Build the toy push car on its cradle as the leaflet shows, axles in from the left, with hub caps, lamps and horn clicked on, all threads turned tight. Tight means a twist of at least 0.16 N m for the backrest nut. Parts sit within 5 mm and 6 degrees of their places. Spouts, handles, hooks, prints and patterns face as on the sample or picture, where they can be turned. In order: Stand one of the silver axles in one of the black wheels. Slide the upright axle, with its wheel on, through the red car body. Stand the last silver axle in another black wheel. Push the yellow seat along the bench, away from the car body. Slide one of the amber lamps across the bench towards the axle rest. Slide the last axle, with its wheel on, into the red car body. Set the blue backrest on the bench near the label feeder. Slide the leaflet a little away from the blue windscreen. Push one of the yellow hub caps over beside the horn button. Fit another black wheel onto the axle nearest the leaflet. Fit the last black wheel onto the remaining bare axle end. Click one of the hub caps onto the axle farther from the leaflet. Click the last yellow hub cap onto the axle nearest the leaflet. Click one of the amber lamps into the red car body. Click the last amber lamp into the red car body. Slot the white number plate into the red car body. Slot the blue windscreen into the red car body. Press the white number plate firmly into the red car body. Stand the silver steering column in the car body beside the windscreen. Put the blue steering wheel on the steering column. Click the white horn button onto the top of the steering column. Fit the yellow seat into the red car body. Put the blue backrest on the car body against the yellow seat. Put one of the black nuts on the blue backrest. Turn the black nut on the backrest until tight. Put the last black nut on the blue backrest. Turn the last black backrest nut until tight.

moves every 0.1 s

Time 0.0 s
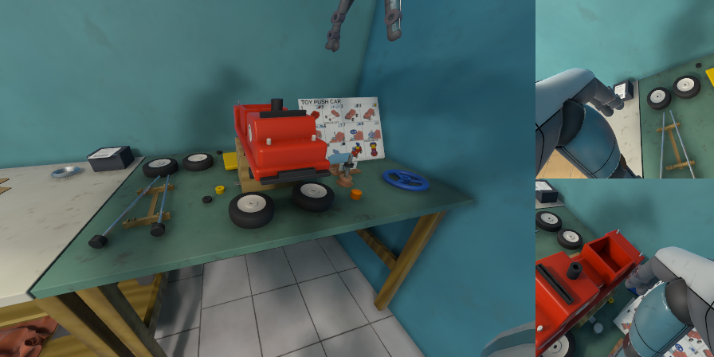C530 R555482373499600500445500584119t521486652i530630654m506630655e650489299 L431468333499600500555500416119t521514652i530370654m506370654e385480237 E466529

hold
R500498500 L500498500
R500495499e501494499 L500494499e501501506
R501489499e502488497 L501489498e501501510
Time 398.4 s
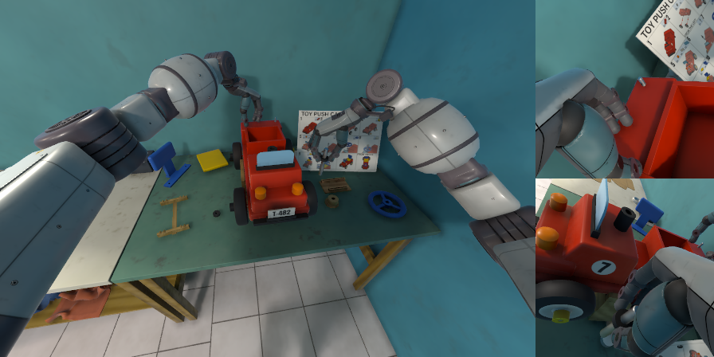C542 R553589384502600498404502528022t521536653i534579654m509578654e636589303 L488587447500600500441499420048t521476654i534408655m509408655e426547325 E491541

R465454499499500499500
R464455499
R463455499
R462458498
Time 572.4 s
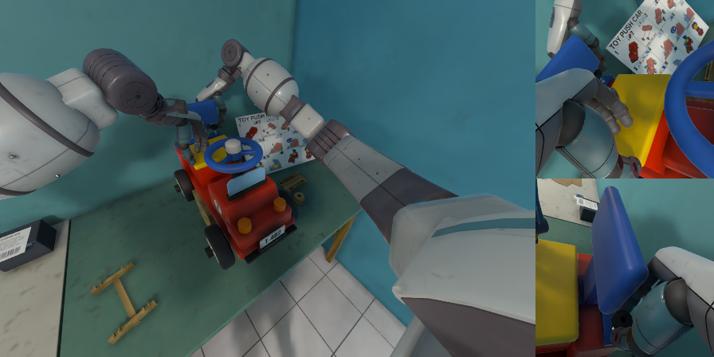C542 R450579424500600493401499489012t522536653i523581655m509556578e552571367 L451579369500600500485500401044t521474653i534410655m509410655e373553257 E464541

R500505501 L500505500
R500506501 L499505500499501501500
R500506500 L500503500
R500506500t500511497i502488497 L500501500500500500500
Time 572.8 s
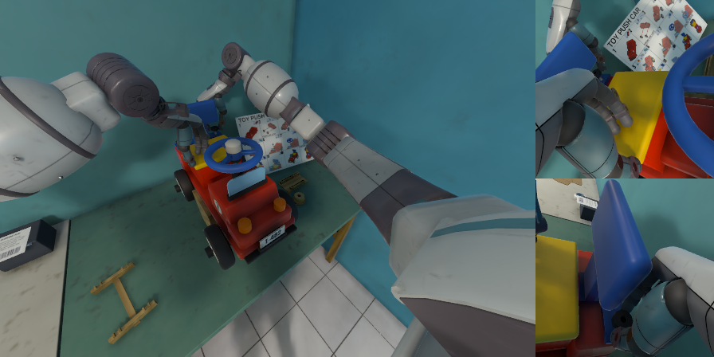C542 R450581424500600493401499489012t522536653i523581655m509556578e552573366 L450581369499600499484499401044t521474653i534410655m509410655e373553257 E464541

R501506500
R500505500 L500500500
R500503500
R500502500
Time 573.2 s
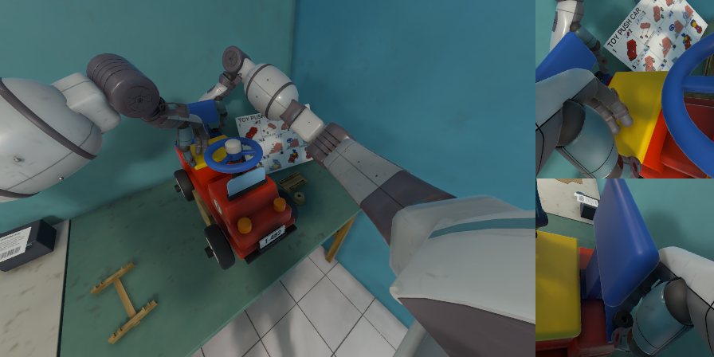C542 R450584424500600493401499489012t521536653i523581655m509556578e552574366 L451581369499600500485500401044t521474653i534410655m509410655e373554257 E464541

hold
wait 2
Rt503511497 L500503500
L500506500
L500508500
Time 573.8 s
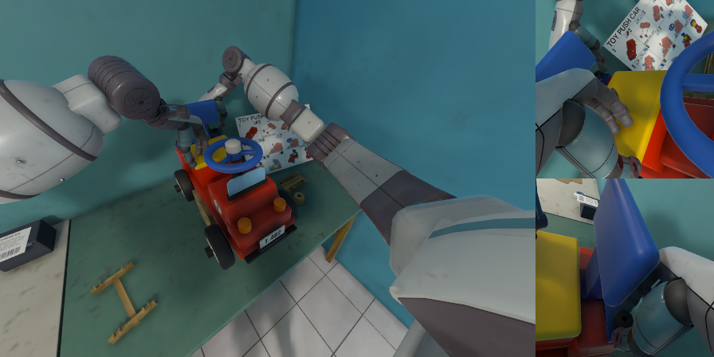C542 R450584424500600493401499489012t521536653i523581655m509556578e552574366 L451582369500600500485500401044t521474653i534410655m509410655e373554257 E464541

L500508500
L499509500
hold
hold
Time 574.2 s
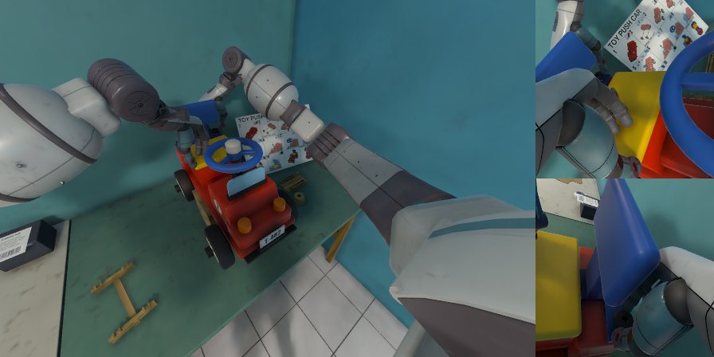C542 R450584424500600493401499489012t521536653i523581655m509556578e552574366 L451582369500600501485501401043t521474653i534410654m509410654e373555257 E464541

Rt502506499i501494499 L500509500
Rt500499500i500499500 L500510500
Ri500501500
Rt500499500
Ri500501500
Rt500499500i500501500
Rt501496500i500503500
Lm501499501
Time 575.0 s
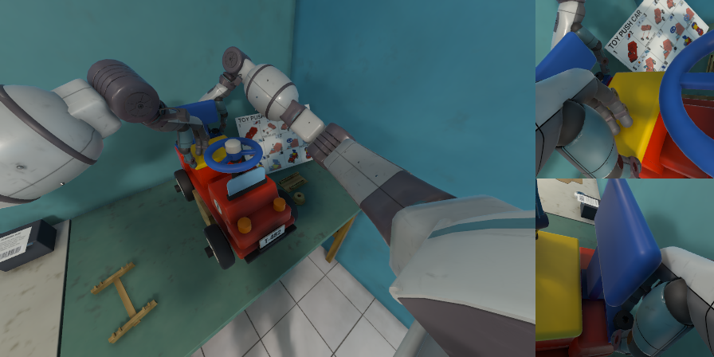C542 R450584424500600493401499489017t521533653i523585655m509556578e552574366 L451582369500600502485502401043t521474653i533410654m509410654e372556257 E464541

Rm500500501 Li501500501
Rm500499507
R499501502500499499500t500499500 Lm500498501
R498503502m500500507
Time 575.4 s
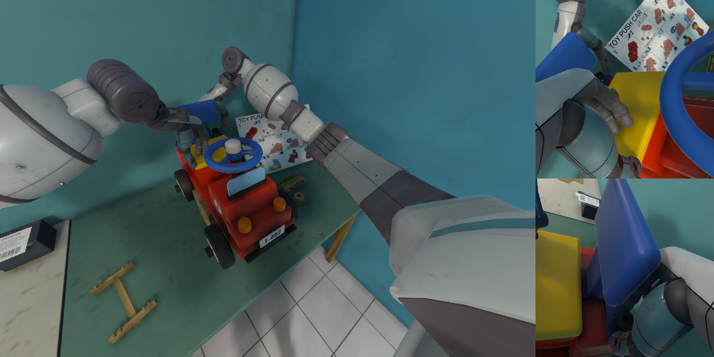C542 R450584424501600493401500488020t521531653i523587655m509555584e552574366 L450582369500600502485502401043t521474653i534411655m509411654e372556257 E464541

R498503502m500500507 Li500499500
R499503502i499500500m500500503
Rm500500503
Rm500500503
Lm500498501
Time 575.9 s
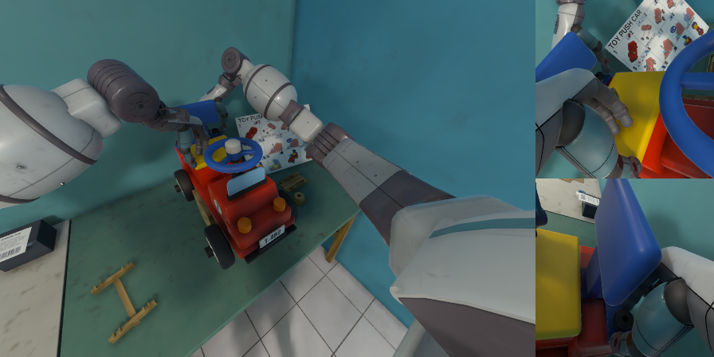C542 R450584424501600493401500488020t521530653i522587655m509555589e551574366 L450582369500600502485502401043t521474653i534410654m509410654e372556257 E464541

hold
Rm500500502
R499502503
hold
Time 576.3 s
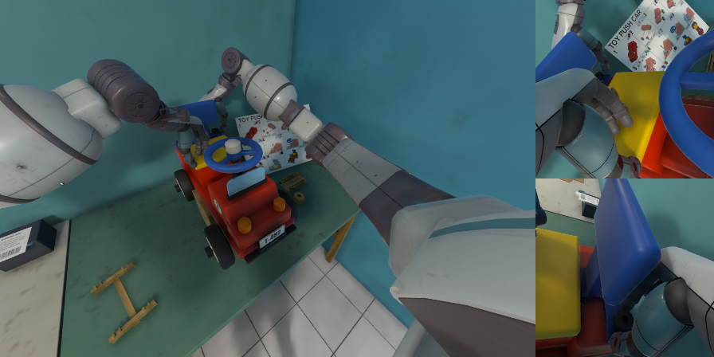C542 R450585425501600493401500488020t521530653i522587655m509554593e551574366 L451582369500600502485502401043t521474653i533410654m509410654e372556257 E464541

Li501499501
Lm500497501
R500501501
Rt500501500i500497500
Rt501504500i501494500 Lm500498501
R500501502499500500500i501494500
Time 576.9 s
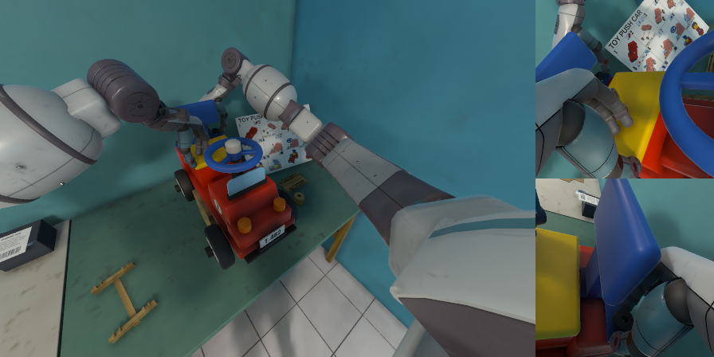C542 R450585425501600493401500488016t521532653i523583655m509554593e551574366 L450582369500600502485502401044t521474653i534410655m509410654e372556257 E464541

Rt500504500i501494500
Rt500503500i500497500
Rt500501500i500496499
Rt500506499i501492498m500500497
Rt501510497i502488496m500499496
hold
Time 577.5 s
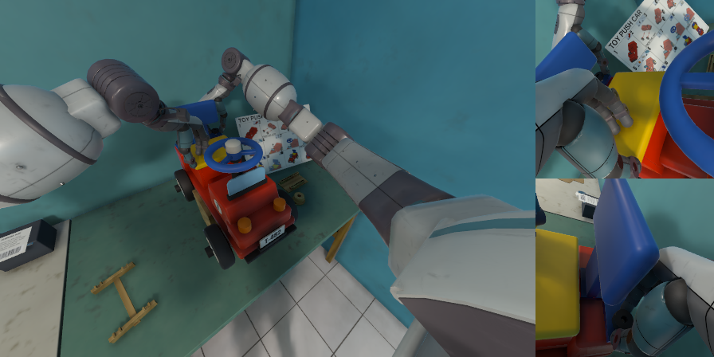C542 R450585425501600493401500488013t522534653i523580655m509554591e551573366 L451582369500600502485502401043t521474653i534410655m509410655e373556257 E464541

R500501501t501512497i502487497m500500496
Rm500500496 Li500499500
Rm500500496
Rt501511498i502488497m500500496
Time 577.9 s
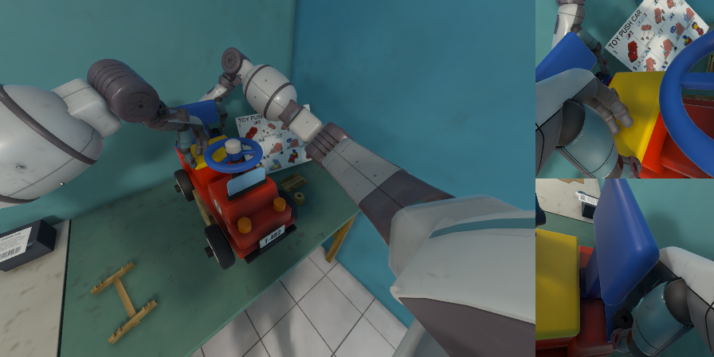C542 R450585425501600493401500488012t522535653i523580655m509554585e551574366 L451582369500600502485502401043t521474653i534410654m509410654e373555257 E464541

hold
Rm500500496
hold
Rm500500497
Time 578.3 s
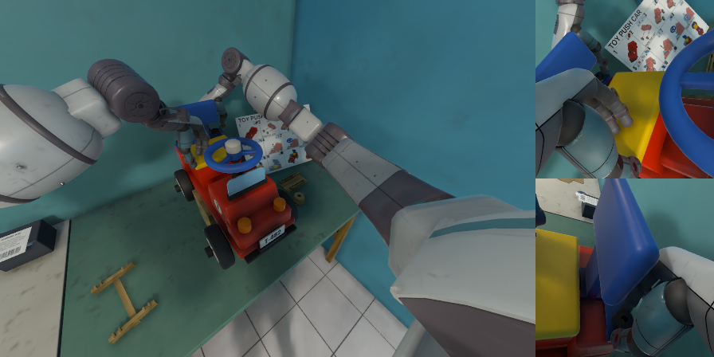C542 R450585425501600493401500488012t522535653i523580655m509554581e551574366 L451582369500600502485502401043t521474653i534410654m509410654e373555257 E464541

hold
Rm500501498 Lm501498501
Li500499501
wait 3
Rt501506498i501494498m500500502 Lm500499501
Rt500496500i500504500m500500503
Rt498495500i502505500m500500504
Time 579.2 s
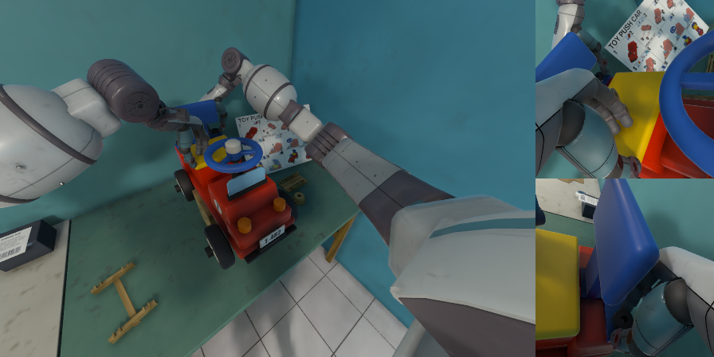C542 R450585425501600493401500488014t521534653i523581655m509555580e551574366 L451582369500600502485502401043t521474653i533410655m509410655e373556257 E464541

Rt491498500i508502500m500500503
Rt485503500i515497500m500500503
Rt482509500i517491500 Li501498500
Rt488510500i512490500m500500502
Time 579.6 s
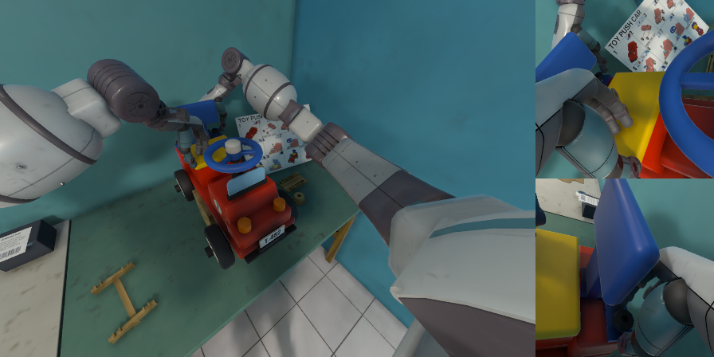C542 R450584425501600493401500488013t507534653i538580655m509555584e551574366 L451582369500600502485502401043t521474653i533410655m509410655e372555257 E464541

Rt497511500i503490499m500500502
Rt507512500i495488498
Rt510513499i492487497
Rt511507500i494491498m500500501
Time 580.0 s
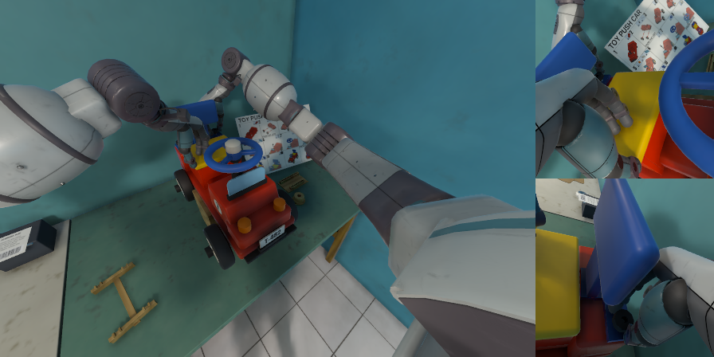C542 R450584425501600493401500488000t505544653i541572655m509555586e551574366 L451582369500600502485502401043t521474653i534410654m509410654e373555257 E464541

Ri494492497
Rt512505499i493492496 Lm499499501
Rt512506498i492492496
Rt513507497i492492496
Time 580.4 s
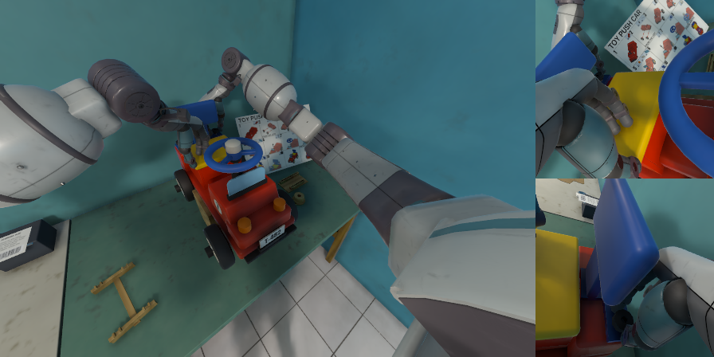C542 R450584425501600493401500488004t508540654i536575655m509555587e551574366 L451582369500600502485502401044t521474653i534410654m509410654e373555257 E464541

Rt513508497i492491496m500500501 L499511501i501499501
Rt514510497i493490496
Ri494489496
Rt511513496i496488496 Li500498501
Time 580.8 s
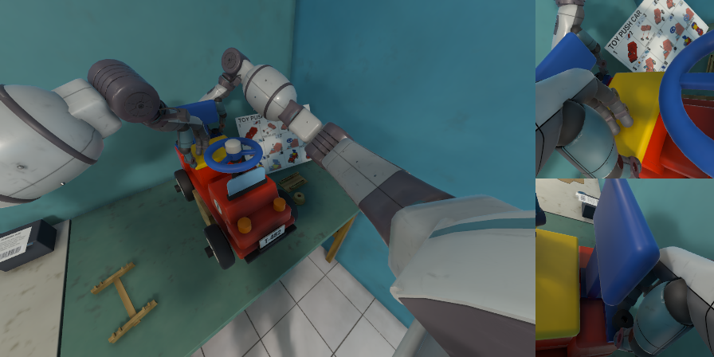C542 R450585425501600493401500488011t518535654i527579655m509555588e551574366 L451582369500600502484502401043t521474653i534410655m509410654e373556257 E464541

Rt504499499i497502500 L499511500
Rt502496499i499504500 Lm500498501
Rt500496500i501505500
Rt494498500i505502500 Lm501498501
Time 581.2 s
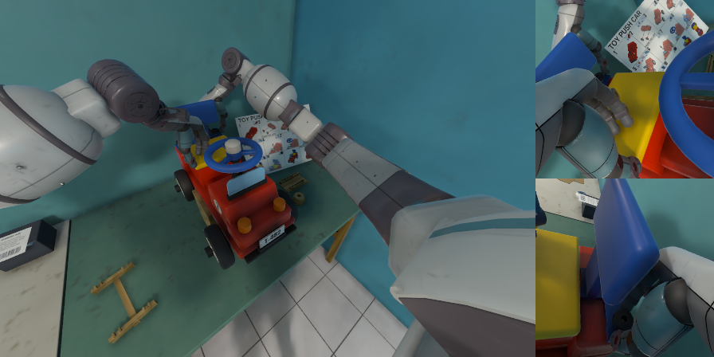C542 R450584425501600493401500488017t521532653i524583655m509555588e551574367 L451582369500600502485502401043t521474653i534410655m508410655e372556257 E464541

Rt487502500i512498500
Rt482507500i516493500
Rt485510500i515490500
Rt494510500i507490499
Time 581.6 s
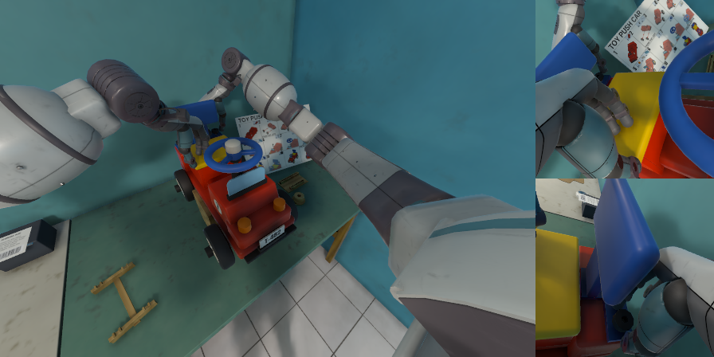C542 R450584425501600493401500488010t504536653i540578655m509555588e551574367 L451582369500600502485502401043t521474653i534410655m509410655e372556257 E464541

Rt503512499i498489498 Li499498500
Rt510513499i493487497
Rt511508500i493490498
Rt511506500i494491498
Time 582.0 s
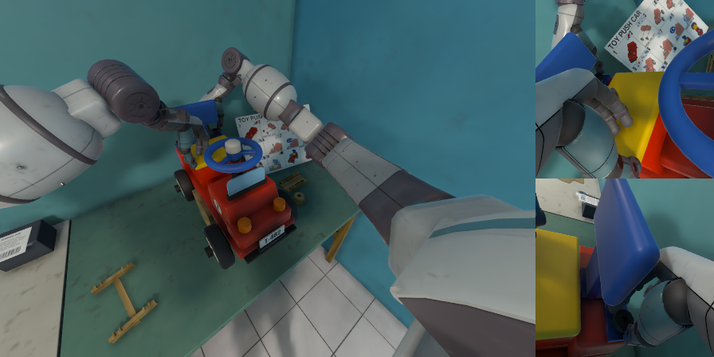C542 R450584425501600493401500488000t505544653i540572655m509555588e551574367 L451582369500600502484502401044t521474653i534410654m509410654e372556257 E464541

Ri493492497
Rt512506498i493492496
Rt512507498i492492496 Lm501499501
Rt513508497i492491496
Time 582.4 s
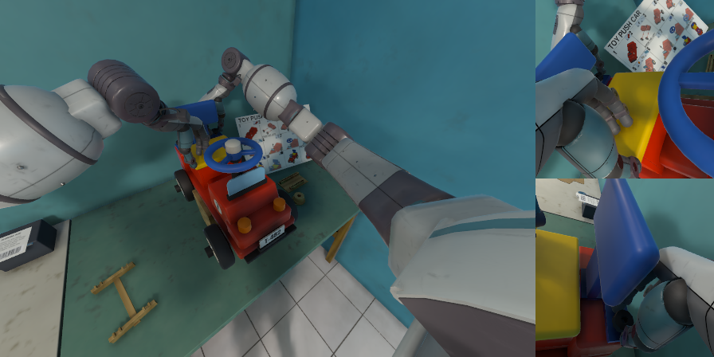C542 R450584425501600493401500488006t509539654i535576656m509555588e551574367 L451582369500600502484502401044t521474653i534410654m509410654e372556257 E464541

Rt514509497i493491496 Li500499501
Rt513511496i493489496
Rt512512496 Lm500499501
Rt505499500i496501500
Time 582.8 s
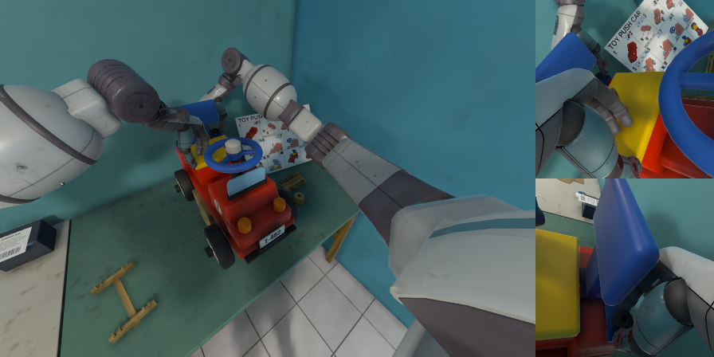C542 R450585425501600493401500488012t518535653i526579655m509555588e551574366 L451582369500600502484502401043t521474653i534410655m510410655e372556257 E464541

Rt502498500i498503500
Rt500496500i499505500
Rt497497499i503503499
Rt490500500i510500500 Li500499500
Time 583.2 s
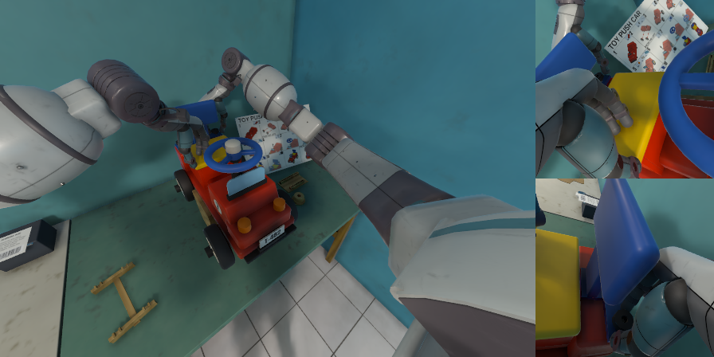C542 R450584425501600493401500488018t521531653i524584655m509555588e551574367 L451582369500600502484502401043t521474653i534410655m509410655e372556257 E464541

Rt484505500i516495500
Rt483510500i516491500
Rt490510500i510490500
Rt500511500i501490499
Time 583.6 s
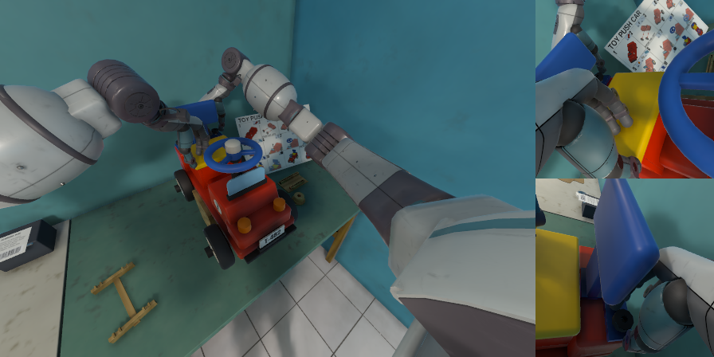C542 R450584425501600493401500488007t502538653i542576655m509555588e551574367 L451582369500600502484502401043t521474653i534410654m509410654e372556257 E464541

Rt508513499i494488497
Rt510513498i492487496 Lm499498501
Rt511507499i494491497
Ri494492497
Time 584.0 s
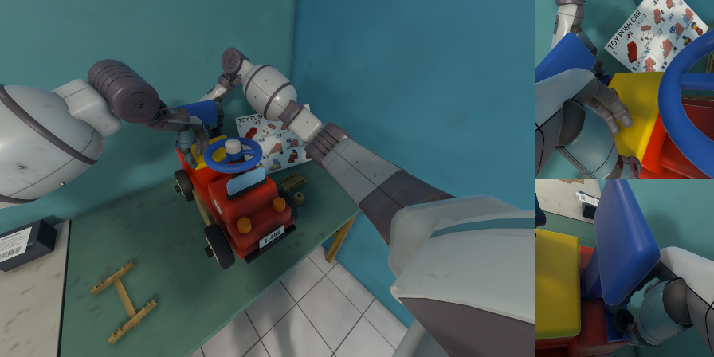C542 R450585425501600493401500488000t505544653i540572655m509555588e551574367 L451582369500600502484502401043t521474653i533410654m509410654e372556257 E464541

Rt512505499i493492497
Rt512506498i492492496
Rt513507497i492492496
Rt513509497i492491496 Lm500498501
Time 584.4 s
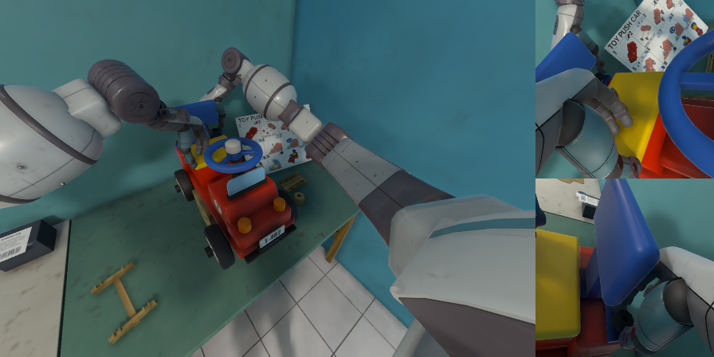C542 R450585425501600493401500488007t511538653i534576655m509555588e551574366 L451582369500600502484502401044t521474653i533410654m509410654e372556257 E464541

Rt513511497i493490496
Rt512512497i494489497 Lm501498501
Rt510513496
Rt503498499i497502500
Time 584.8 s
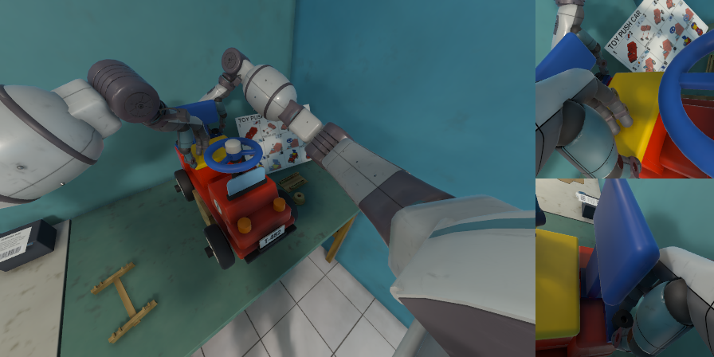C542 R450585425501600493401500488012t521535654i524580655m509555588e551574366 L451582369500600502484502401043t521474653i534410654m509410654e372556257 E464541

Rt501496499i500504499 Li500499501
Rt498496500i501505500
Rt493498500i507502500
Rt486503500i513497500
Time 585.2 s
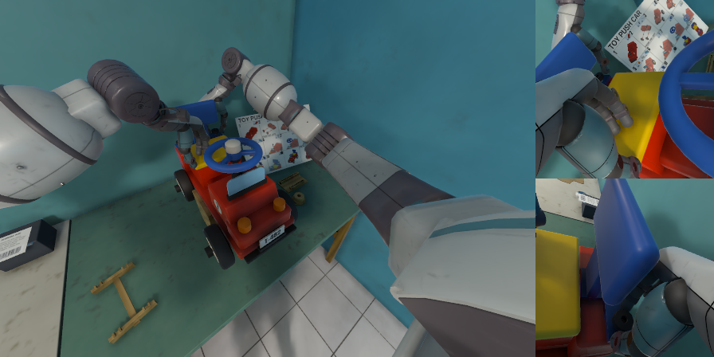C542 R450584425501600493401500488018t521531653i524584655m509555588e551574367 L451582369500600502485502401044t521474653i534410655m509410655e372556257 E464541

Rt483508500i517492500 Lm500499501
Rt486511500i513490500
Rt495511500i505490499
Rt505512500i497488498
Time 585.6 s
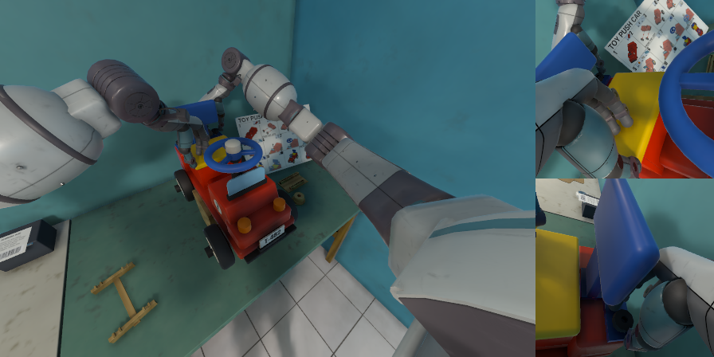C542 R450584425501600493401500488004t502540653i543574655m509555588e551574367 L451582369500600502485502401043t521474653i534410655m509410655e372556257 E464541

Rt510513499i492487497
Rt511507500i493491498
Rt511506499i494492497
Rt512506499i494492496
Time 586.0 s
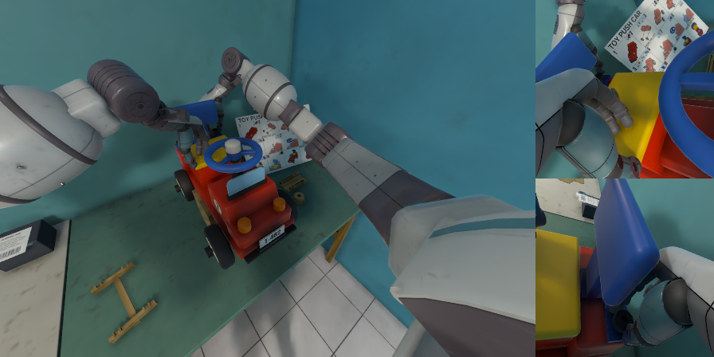C542 R450584425501600493401500488001t506543654i539573656m509555588e551574367 L451582369500600502485502401043t521474653i534410655m509410655e372556257 E464541

Rt512507498i493492496
Rt513507498i492492496 Li500499500
Rt514508497i492491496
Rt514510497i493490496
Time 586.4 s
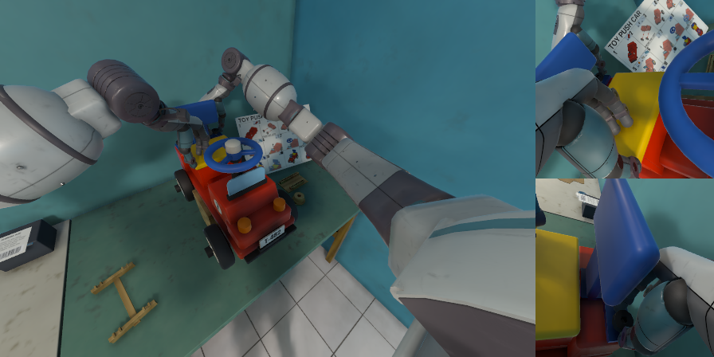C542 R450585425501600493401500488008t512537654i532577655m509555588e551574367 L451582369500600502484502401043t521474653i534410655m509410654e372556257 E464541

Rt513511496i494489496
Ri495488496
Rt504499500i496501500
Rt502497500i498504500
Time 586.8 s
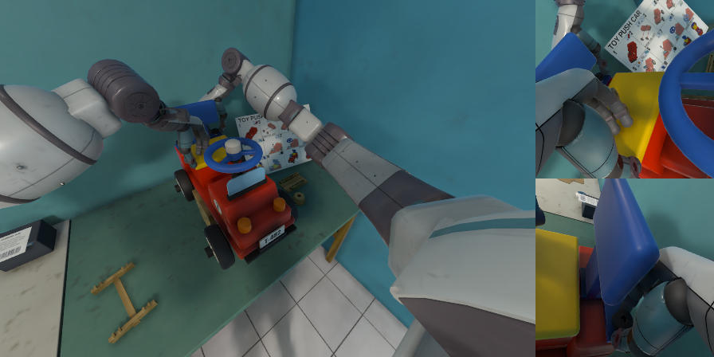C542 R450585425501600493401500488013t521534653i524580655m509555588e551574366 L451582369500600502484502401043t521474653i534410654m509410654e373556257 E464541

Rt500496499i500505500 Li499498500
Rt496498500i504503500
Rt489501500i511499500
Rt483506500i516494500
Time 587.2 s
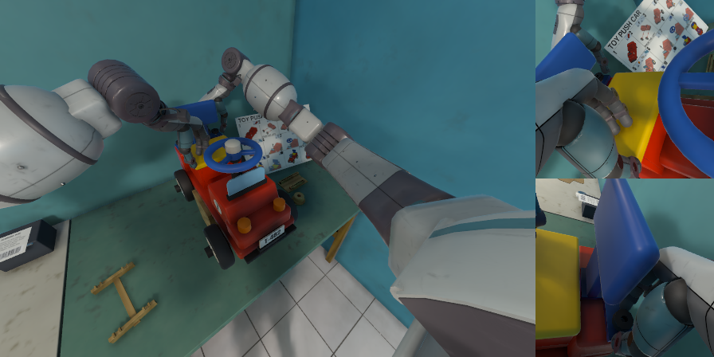C542 R450584425501600493401500488018t517531653i528584655m509555588e551574367 L451582369500600502484502401044t521474653i533410654m509410654e372556257 E464541

Rt484510500i516490500 Li500499501
Rt491510499i509490499
Rt502512499i500489498
Rt509513499i493487497
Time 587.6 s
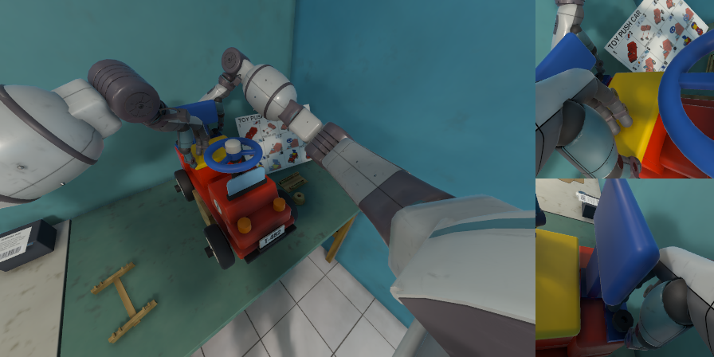C542 R450584425501600493401500488001t503542653i542573655m509555588e551574367 L451582369500600502484502401044t521474653i533410655m509410654e372556257 E464541

Rt510512499i492488497
Rt511506500i494492498 Li501500501
Ri494492497
Rt512506499i493492497
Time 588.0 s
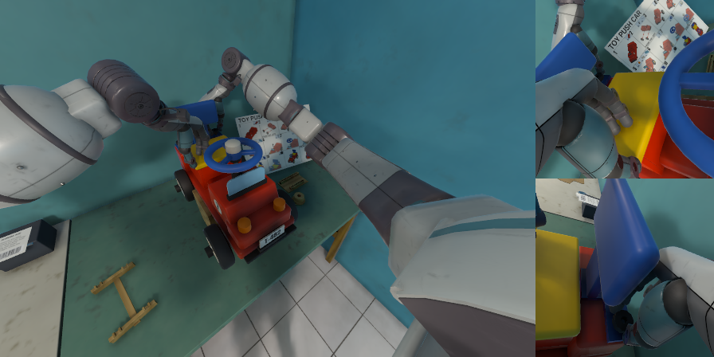C542 R450584425501600493401500488001t506542653i539573655m509555588e551573367 L451582369500600502485502401044t521474653i534410655m509410655e372556257 E464541

Rt513507498i493492496
Rt514508497i492492496
Rt514509497i492491496
Rt514510497i493490496
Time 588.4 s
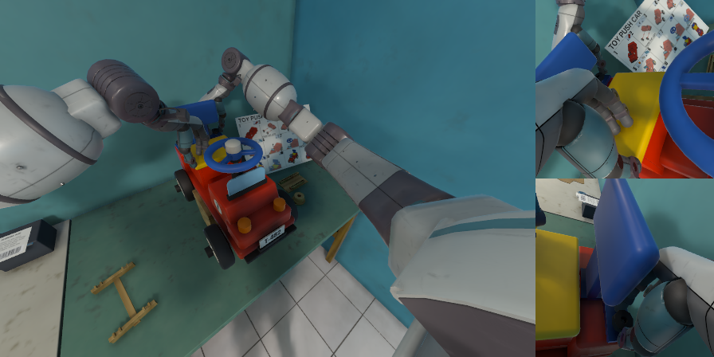C542 R450584425501600493401500488009t513537653i531578655m509555588e551574367 L451582369500600502485502401043t521474653i534410655m509410655e372556257 E464541

Rt512512496i494489496 Li500499500
Rt510513496
Rt503498500i497503500
Rt501496500i499505500
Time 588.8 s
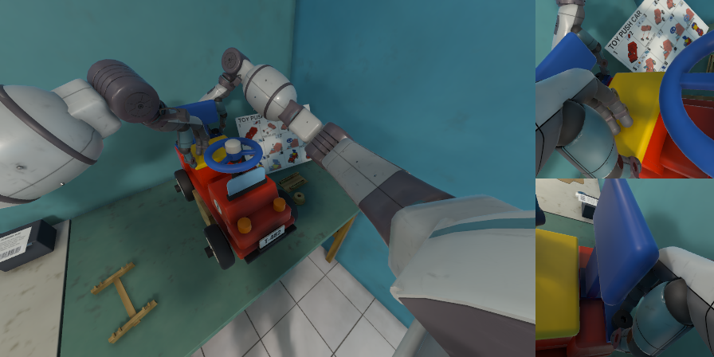C542 R450585425500600493401500488013t521534653i524580655m509555588e551574366 L451582369500600502485502401043t521474653i534410655m509410654e372556257 E464541

Rt498496500i502504500
Rt492499500i509501500
Rt485504500i515496500
Rt482509500i516492500
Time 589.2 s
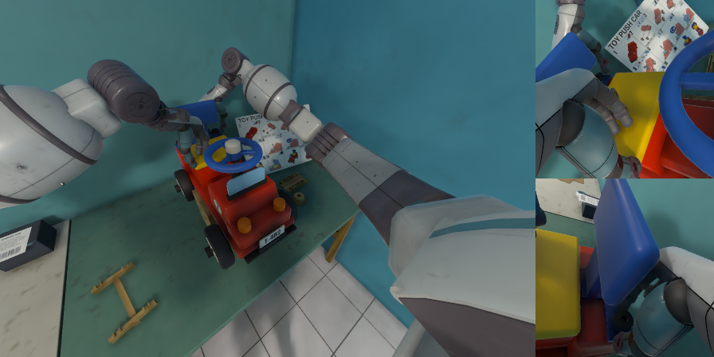C542 R450584425501600493401500488017t514532654i532583655m509555588e551574367 L451582369500600502485502401043t521474653i534410655m509410655e372556257 E464541

Rt487510500i511490500 Li501500500
Rt497511499i503490499 Lm500498501
Rt507513499i496488498
Rt511513498i492487496
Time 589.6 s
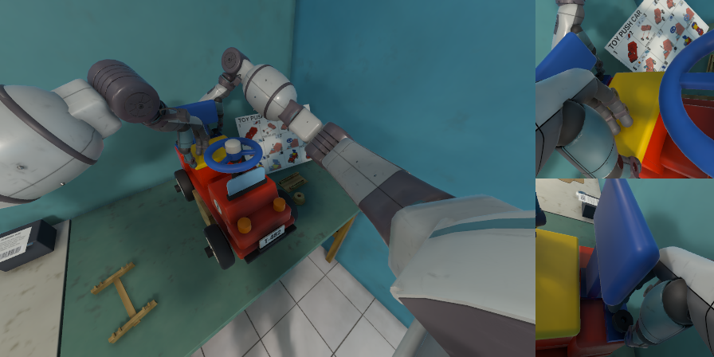C542 R450584425501600493401500488000t504544653i541572655m509555588e551574366 L451582369500600502485502401043t521474653i534410654m509410654e372556257 E464541

Rt511506500i493491497 Lm500498501
Rt511505500
Rt512505500i494492497
Rt513506498i494492496
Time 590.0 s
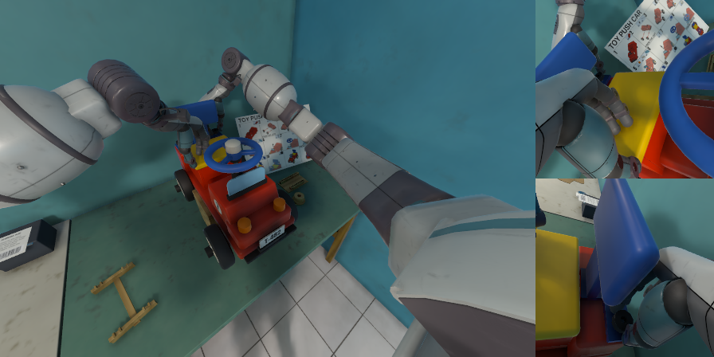C542 R450584425501600493401500488002t507542654i538573655m509555588e551573366 L451582369500600502485502401044t521474653i534410654m509410654e373556257 E464541

Rt513507497i492492496
Rt514508497i492491496
Rt514510497i492490496 Li500500501
Rt513512497i493489496
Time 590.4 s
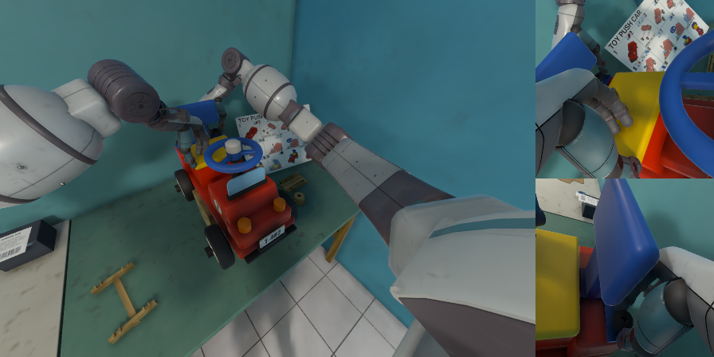C542 R450585425501600493401500488010t514536653i529578655m509555588e551574366 L451582369500600502485502401043t521474653i534410654m509410654e373556257 E464541

R500501501t512513496 Lm499498501
Rt504499500i497501500
Rt502496499i500504500
Rt500496499i501505500
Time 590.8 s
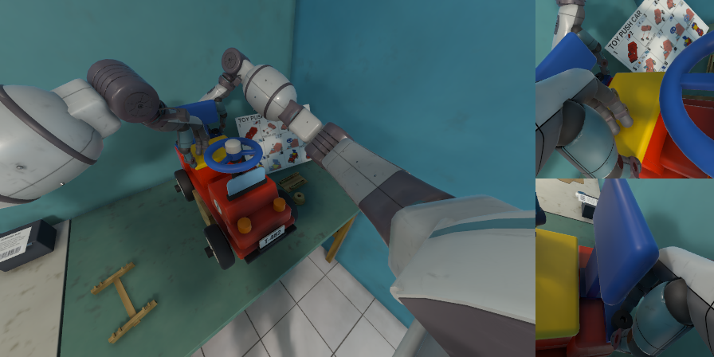C542 R450585425501600493401500488015t520533653i523581655m509555588e551574366 L451582369500600502485502401043t521474653i534410655m509410654e372556257 E464541

Rt495498500i506503500 Lm500498501
Rt487502500i512498500
Rt483507500i517493500
Rt484510500i514490500 Li500501500
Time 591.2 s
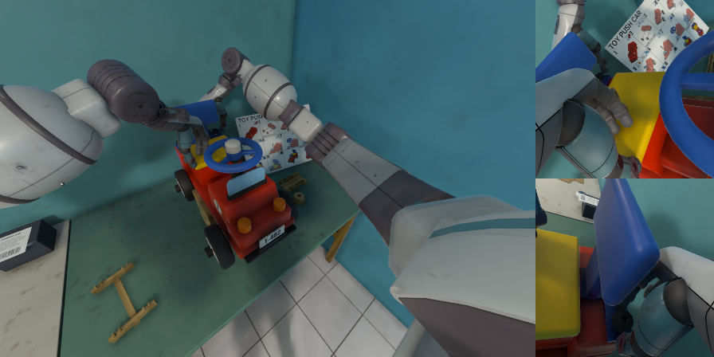C542 R450585425501600493401500488015t509533653i535582655m509555588e551574367 L451582369500600502485502401044t521474653i534410655m509410655e372556257 E464541

Rt493510500i506490499
Rt504512499i498489498
Rt511513499i493487497 Lm501498501
Rt512508500i493490498
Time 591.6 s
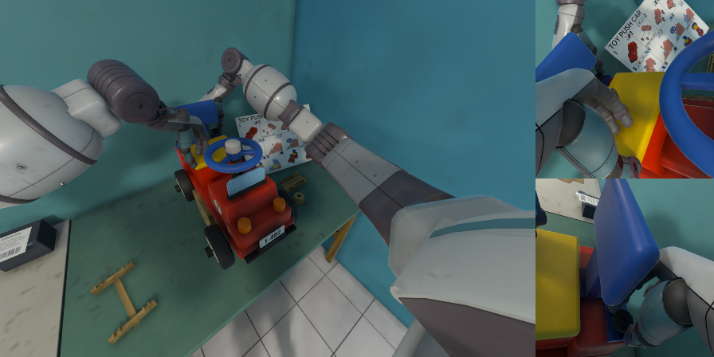C542 R450585425501600493401500488000t504544653i541572655m509555588e551574366 L451582369500600502485502401043t521474653i534410655m509410655e372556257 E464541

hold
Rt511506500i494492497
Rt512507498i494492496
Rt513507498i492492496
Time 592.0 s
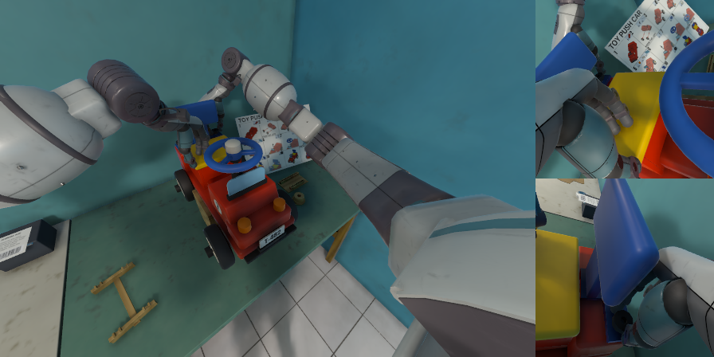C542 R450584425501600493401500488003t507541654i538574656m509555588e551573367 L451582369500600502485502401044t521474653i534410655m509410655e372556257 E464541

Rt514508497i492492496 Li499500500
Rt515509497i492491496
Rt514511496i493490496 Lm501499501
Rt512512496i494488496
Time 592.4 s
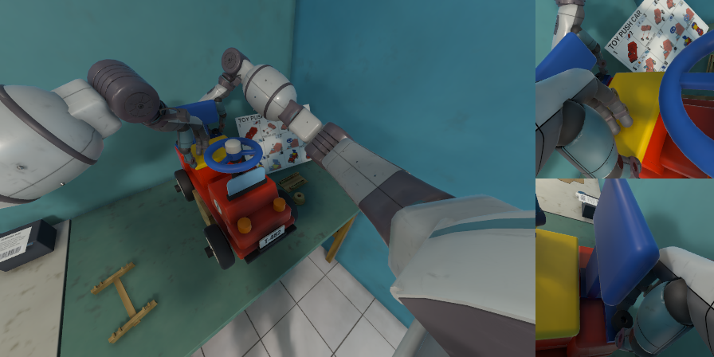C542 R450585425501600493401500488011t516535654i528579655m509555588e551574366 L451582369500600502485502401044t521474653i534410654m509410654e373556257 E464541

Rt505499500i495501500
Rt502497500i498503500
Rt500496500i500505500
Rt498497500i504503500 Lm500499501
